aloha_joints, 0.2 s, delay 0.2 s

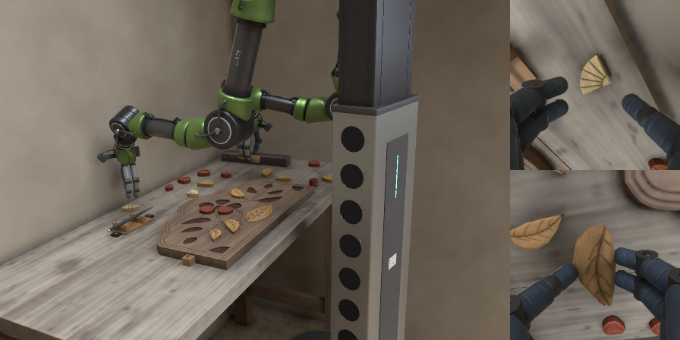R joints -19 -3 104 -40 -102 -86, 447 -167 87, 6 2 -100, -15 99 1, 31, tips 0 -24 144, 12 25 146, -12 24 146. L joints 11 8 86 25 -63 139, 572 276 60, 0 0 -100, 91 -42 0, 49, tips 0 34 145, 12 -33 146, -12 -32 147. Torso joints 730. Base. Camera -679 1157 560, 61 -73 -29, -77 -63 -3
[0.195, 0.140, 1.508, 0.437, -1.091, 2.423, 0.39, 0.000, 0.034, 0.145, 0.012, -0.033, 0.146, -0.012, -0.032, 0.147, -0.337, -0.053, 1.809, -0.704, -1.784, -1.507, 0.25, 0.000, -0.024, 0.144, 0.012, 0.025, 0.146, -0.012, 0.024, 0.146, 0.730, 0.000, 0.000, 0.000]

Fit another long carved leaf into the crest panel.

[0.193, 0.140, 1.507, 0.437, -1.090, 2.424, 0.39, 0.000, 0.034, 0.145, 0.012, -0.033, 0.146, -0.012, -0.032, 0.146, -0.495, -0.300, 2.100, -0.440, -1.914, -0.701, 0.13, 0.000, -0.018, 0.143, 0.012, 0.020, 0.145, -0.012, 0.019, 0.145, 0.730, 0.000, 0.000, 0.000]
